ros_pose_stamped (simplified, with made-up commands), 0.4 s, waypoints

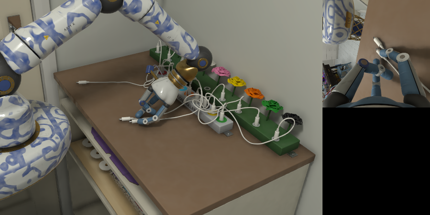R 432 -27 879, -69 21 -69, 66 -20 -72, 27, tips 0 29 102, 15 9 146, -15 9 147. Base. Camera -67 -922 1585, 45 70 -55, 85 -52 4
pose: {position: {x: 0.4316, y: -0.0266, z: 0.8790}, orientation: {x: -0.738, y: -0.550, z: 0.234, w: 0.314}}
gripper: {position: 0.0266}
thumb: {thumb_x: 0.0000, thumb_y: 0.0286, thumb_z: 0.1023}
index: {index_x: 0.0153, index_y: 0.0092, index_z: 0.1462}
middle: {middle_x: -0.0151, middle_y: 0.0088, middle_z: 0.1467}
base: {forward: 0.0000, left: 0.0000, turn_left: 0.000}

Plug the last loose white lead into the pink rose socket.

pose: {position: {x: 0.4306, y: -0.0302, z: 0.8642}, orientation: {x: -0.738, y: -0.550, z: 0.234, w: 0.314}}
gripper: {position: 0.0265}
thumb: {thumb_x: 0.0000, thumb_y: 0.0285, thumb_z: 0.1023}
index: {index_x: 0.0145, index_y: 0.0088, index_z: 0.1471}
